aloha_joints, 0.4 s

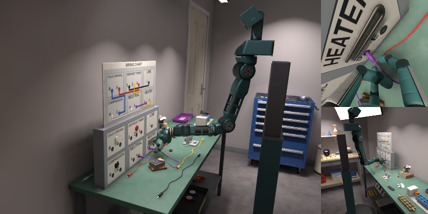R joints -34 8 82 -63 -30 -114, 560 215 900, 60 7 -80, -79 -10 -60, 30, tips 0 30 106, 17 10 152, -18 10 152. Torso joints 775. Base. Camera -61 1586 1504, 38 -90 -21, -92 -40 3
[-0.591, 0.142, 1.430, -1.094, -0.522, -1.995, 0.21, 0.000, 0.030, 0.106, 0.017, 0.010, 0.152, -0.018, 0.010, 0.152, 0.775, 0.000, 0.000, 0.000]

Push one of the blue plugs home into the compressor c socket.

[-0.613, 0.101, 1.583, -0.963, -0.599, -2.151, 0.20, 0.000, 0.029, 0.106, 0.017, 0.010, 0.152, -0.018, 0.010, 0.152, 0.775, 0.000, 0.000, 0.000]
